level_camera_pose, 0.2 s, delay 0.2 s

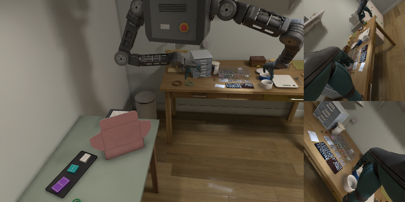R 786 750 1371, 20 95 24, -17 -20 96, 48, tips 15 4 125, 15 90 125, 6 44 74, -10 40 66. L 244 705 1369, 13 94 30, -91 24 -33, 96, tips 15 12 123, 21 -106 124, 4 -106 125, -13 -107 122. Base. Camera 925, -4 55 83, 100 7 0
R696687593520595524483480596048t500500500i500500500m500500500r500500500 L561676592513594530409524467096t500500500i500500500m500500500r500500500 B500500500

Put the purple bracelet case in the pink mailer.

R696687593521595524483480596048 B500500474
